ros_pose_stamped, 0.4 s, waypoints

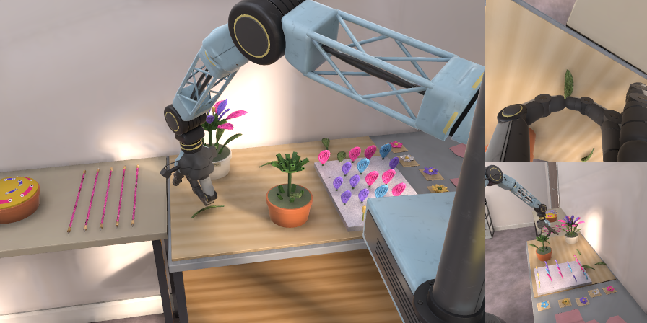R 717 508 66, 7 -9 -99, 89 45 3, 0, tips 0 -13 158, 30 116 164, 0 7 160, -30 115 165. Camera -433 467 864, 86 -6 -51, -9 -100 -3
pose: {position: {x: 0.7169, y: 0.5077, z: 0.0658}, orientation: {x: 0.523, y: 0.850, z: -0.019, w: 0.055}}
gripper: {position: 0.0000}
thumb: {thumb_x: 0.0000, thumb_y: -0.0127, thumb_z: 0.1579}
index: {index_x: 0.0303, index_y: 0.1160, index_z: 0.1644}
middle: {middle_x: 0.0000, middle_y: 0.0071, middle_z: 0.1603}
ring: {ring_x: -0.0303, ring_y: 0.1154, ring_z: 0.1649}

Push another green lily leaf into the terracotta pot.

pose: {position: {x: 0.7163, y: 0.5084, z: 0.0646}, orientation: {x: 0.546, y: 0.838, z: 0.000, w: 0.003}}
thumb: {thumb_x: 0.0000, thumb_y: -0.0110, thumb_z: 0.1570}
index: {index_x: 0.0303, index_y: 0.1196, index_z: 0.1605}
middle: {middle_x: 0.0000, middle_y: 0.0046, middle_z: 0.1584}
ring: {ring_x: -0.0303, ring_y: 0.1195, ring_z: 0.1615}
